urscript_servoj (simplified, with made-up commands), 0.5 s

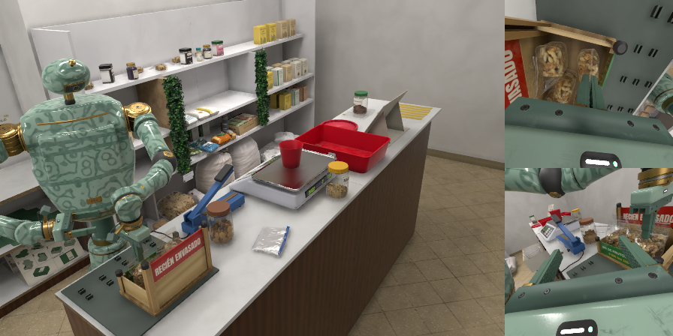R joints 75 44 -112 107 30 32 17, 386 -3 207, 10 99 -4, 99 -10 1, 100. L joints 71 11 -64 55 101 -117 17, 566 114 143, 0 0 -100, -87 -49 0, 2. Torso joints 531. Base. Camera 1658 102 942, -84 32 -44, 38 92 -5
right: servoj([1.3130, 0.7695, -1.9516, 1.8746, 0.5183, 0.5601, 0.2950])
right: rq_move(23)
left: servoj([1.2427, 0.1875, -1.1237, 0.9637, 1.7615, -2.0453, 0.3027])
left: rq_move(251)
set_torso([0.531])
set_base([0.000, 0.000, 0.0000])

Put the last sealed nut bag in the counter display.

right: servoj([1.3126, 0.7695, -1.9510, 1.8757, 0.5193, 0.5584, 0.2945])
left: servoj([1.2616, 0.1985, -1.1198, 0.9876, 1.7967, -2.0784, 0.3322])
left: rq_move(209)
